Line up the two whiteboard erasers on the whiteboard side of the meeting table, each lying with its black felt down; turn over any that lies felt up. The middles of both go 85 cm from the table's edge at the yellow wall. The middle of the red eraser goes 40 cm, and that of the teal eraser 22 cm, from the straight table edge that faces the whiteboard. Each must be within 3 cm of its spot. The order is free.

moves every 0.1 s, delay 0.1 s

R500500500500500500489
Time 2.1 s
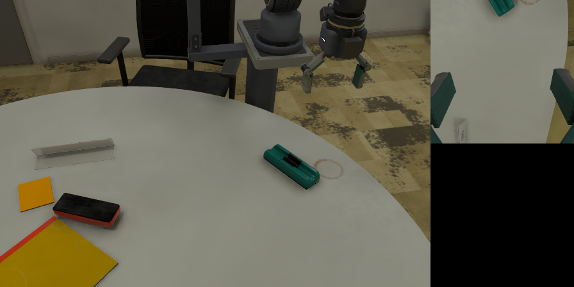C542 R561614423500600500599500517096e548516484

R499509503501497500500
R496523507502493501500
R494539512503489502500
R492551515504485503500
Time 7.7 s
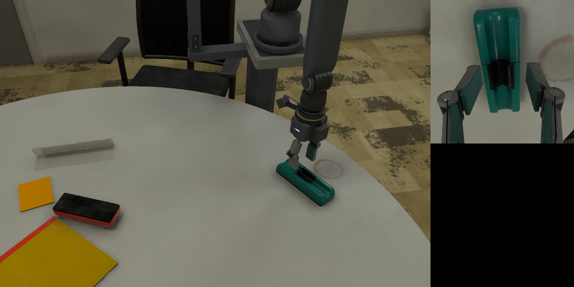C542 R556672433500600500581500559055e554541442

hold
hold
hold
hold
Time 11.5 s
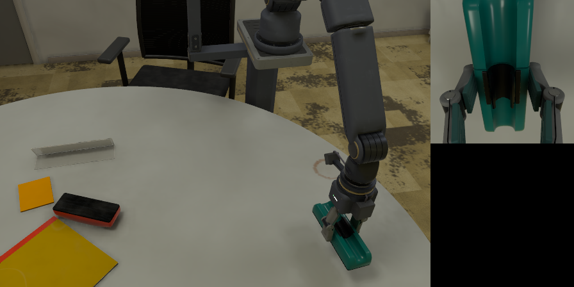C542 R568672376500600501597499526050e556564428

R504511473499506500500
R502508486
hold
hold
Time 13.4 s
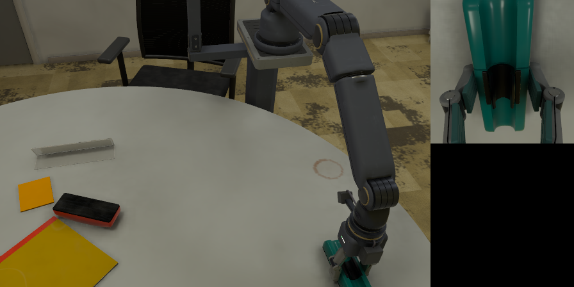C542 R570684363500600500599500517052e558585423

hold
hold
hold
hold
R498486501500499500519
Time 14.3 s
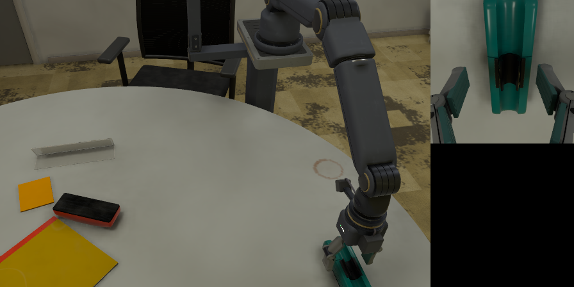C542 R564673364497600502598503522077e555574425

R446486515509487507500
R443491516510487508500
R443494516509487508500
R442497517509487508500
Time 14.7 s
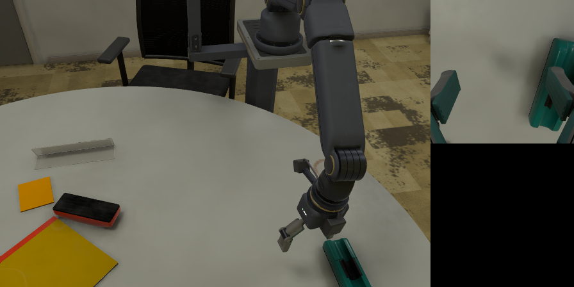C542 R544667370486598512592508538088e548570426

R442498517509486508500
R443498516509486508500
R442499516509487509500
R442501516509487509500
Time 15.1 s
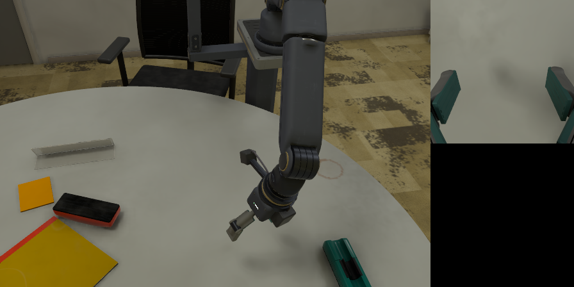C542 R518666377471594520580512558088e540569426

R442502516509486508500
R443502516509486508500
R443503515508487509500
R443503515508487509500
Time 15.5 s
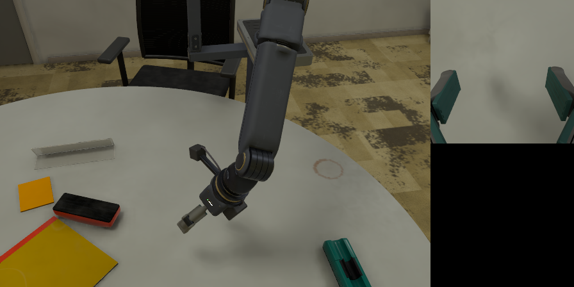C542 R488667385453585525562512577088e532572426

R443503515509486508500
R443504515509486508500
R443505515508486508500
R445506515507487508500
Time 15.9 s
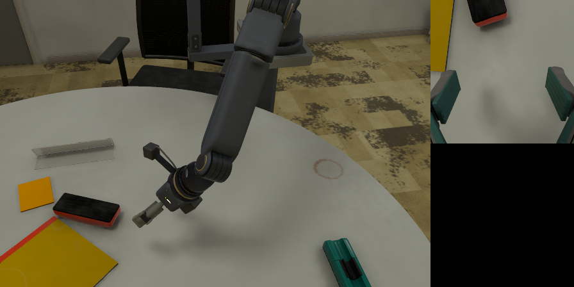C542 R465668391439576525546507589088e526575426

R449507513507488507500
R460508510506490506500
R472508507504493504500
R486505503501496502500
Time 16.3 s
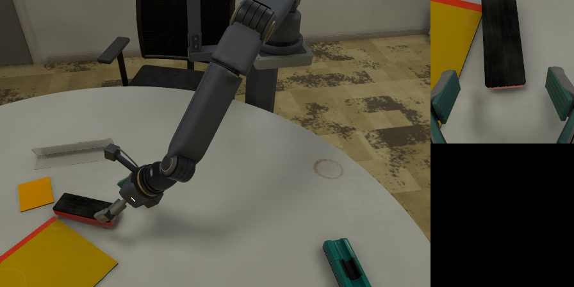C542 R442671397427566521528500596088e518584427

hold
R501500499500500501500
hold
hold
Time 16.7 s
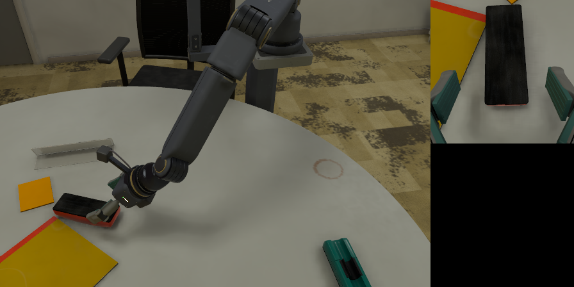C542 R440672397426564520525500597088e518584427

R497513503500500500492
R495524505500500500482
R496526503
R498522501
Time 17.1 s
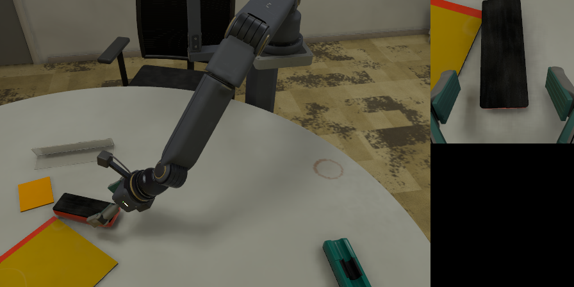C542 R438678399426564520526500597088e517589427

R499513501
hold
hold
R500500500
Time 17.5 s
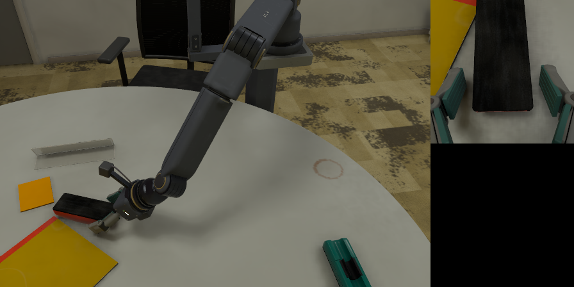C542 R438684399426564520526500597072e516595427

hold
hold
R500500500500501500473
hold
hold
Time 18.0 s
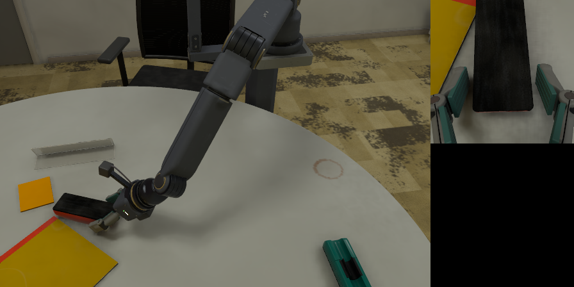C542 R438684399426564520526500596070e516595427

hold
hold
hold
hold
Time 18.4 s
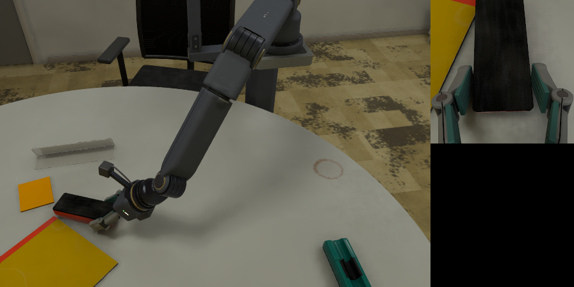C542 R438684399426564520526500596057e516595427

hold
hold
hold
hold
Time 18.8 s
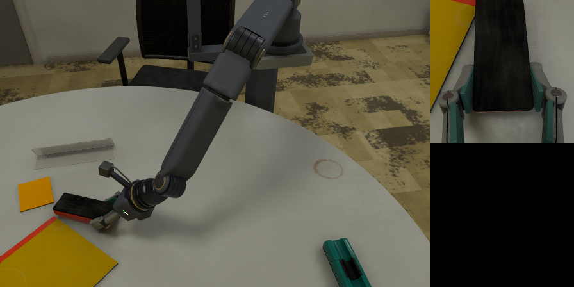C542 R438684399426564520526500596052e516595427

hold
R500485499499500499500
R503469498497500499500
R511458493491501497500
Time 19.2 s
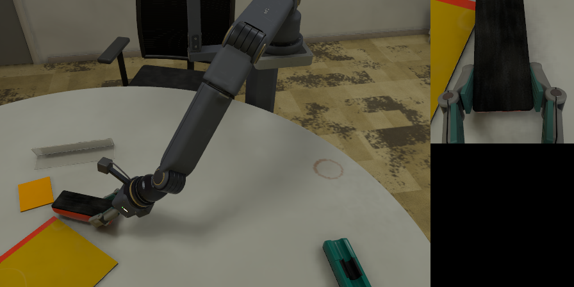C542 R438679398426565519526501597052e516592427

R521455487484503494500
R533460479475506489500
R542468474468508486500
R548475470465509484500
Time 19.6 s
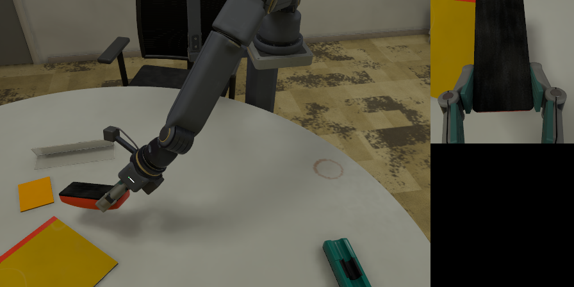C542 R449661392436577501534526590052e521568430

R551480468465510482500
R551484468465511480500
R552487467465512478500
R552489466466511476500
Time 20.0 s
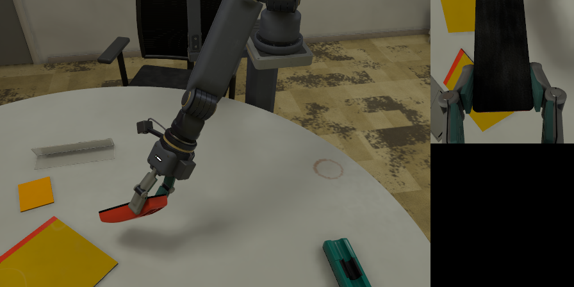C542 R475652376460583461562556555052e528549438

R553490466468510475500
R553492467470508475500
R553495467472506474500
R553498467474504472500
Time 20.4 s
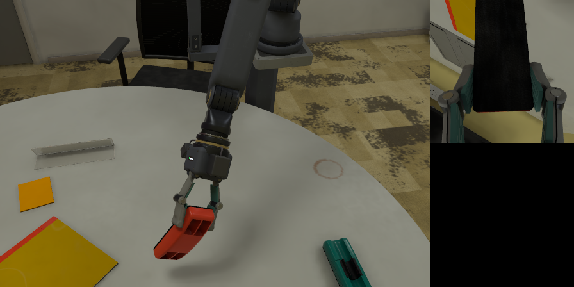C542 R496649364480571433585547525052e527546440

R553501468476501472500e481521491
R551506469479498473500
R547511472482496475500
R535517479488496481500
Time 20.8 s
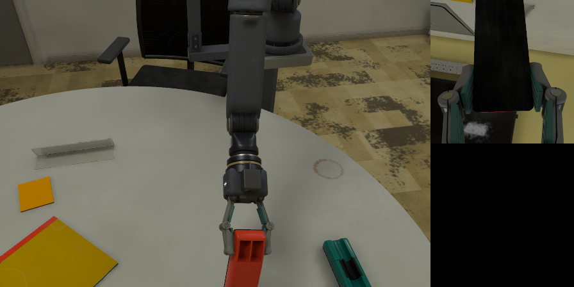C542 R522650349508545411599510514052e518559435

R522521487493497488500
R511515494496498494500
R503507498499499498500
hold
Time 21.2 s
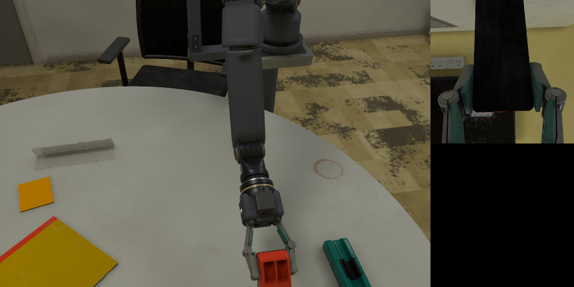C542 R528656345515537408599500516052e515568432

hold
R499509505
R499518510501500500500
R498519514505500501500
